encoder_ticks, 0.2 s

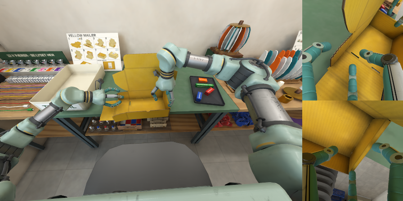R joints 91 26 -84 101 -129 119 -56, 488 -97 918, 0 -2 -100, -1 -100 2, 81, tips 0 -43 147, 47 27 149, -43 24 150. L joints 43 53 -44 104 -95 55 -95, 541 163 883, 36 -80 -47, -45 -60 67, 56, tips 0 25 146, 50 -28 146, -22 -13 146. Torso joints 293. Base. Camera 105 -3 1327, 67 -4 -74, -6 -100 0
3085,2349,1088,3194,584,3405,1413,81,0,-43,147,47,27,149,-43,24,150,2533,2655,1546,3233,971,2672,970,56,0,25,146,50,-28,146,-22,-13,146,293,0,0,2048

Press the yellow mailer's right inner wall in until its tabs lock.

3062,2337,1131,3212,549,3445,1623,87,0,-43,147,47,26,148,-50,25,149,2528,2694,1562,3214,978,2687,940,50,0,25,147,41,-23,146,-21,-13,147,294,0,0,2048
